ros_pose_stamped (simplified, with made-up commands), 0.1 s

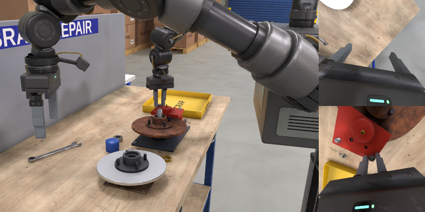R 503 -393 111, 0 0 -100, 81 58 0, 23. L 620 312 271, 0 0 -100, -27 96 0, 110. Base. Camera 234 946 544, 19 -93 -31, -98 -21 3
right_pose: {position: {x: 0.5034, y: -0.3926, z: 0.1107}, orientation: {x: -0.456, y: -0.890, z: 0.002, w: 0.000}}
right_gripper: {position: 0.0230}
left_pose: {position: {x: 0.6198, y: 0.3123, z: 0.2706}, orientation: {x: 0.138, y: -0.990, z: 0.002, w: 0.001}}
left_gripper: {position: 0.1100}
base: {forward: 0.0000, left: 0.0000, turn_left: 0.000}

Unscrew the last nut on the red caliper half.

right_pose: {position: {x: 0.5036, y: -0.3926, z: 0.1105}, orientation: {x: -0.435, y: -0.901, z: 0.002, w: 0.000}}
right_gripper: {position: 0.0270}
left_pose: {position: {x: 0.6198, y: 0.3123, z: 0.2707}, orientation: {x: 0.138, y: -0.990, z: 0.002, w: 0.000}}
base: {forward: 0.0001, left: 0.0000, turn_left: 0.000}
